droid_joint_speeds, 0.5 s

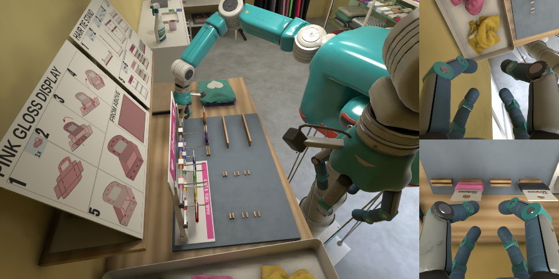R joints 64 93 -93 94 94 -52 -2, 406 -570 176, 11 -6 -99, 96 28 9, 36, tips 0 -25 123, 24 0 123, 0 25 123, -24 0 123. L joints 114 41 -75 62 -67 109 -40, 502 141 552, 0 0 -100, 0 -100 0, 42, tips 0 28 123, 28 0 123, 0 -28 123, -28 0 123. Torso joints 566. Base. Camera 750 185 861, -37 -58 -72, -82 57 -3

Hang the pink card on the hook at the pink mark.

[-0.21, -0.23, 0.02, -0.59, 0.39, -0.08, -0.55, 0.71, 0.000, 0.000, 0.000, 0.000, 0.000, 0.000, 0.000, 0.000, 0.000, 0.000, 0.000, 0.000, 0.00, 0.00, 0.00, 0.01, 0.00, 0.00, 0.00, 0.67, 0.000, 0.000, 0.000, 0.000, 0.000, 0.000, 0.000, 0.000, 0.000, 0.000, 0.000, 0.000, 0.000, 0.000, 0.000, 0.000]
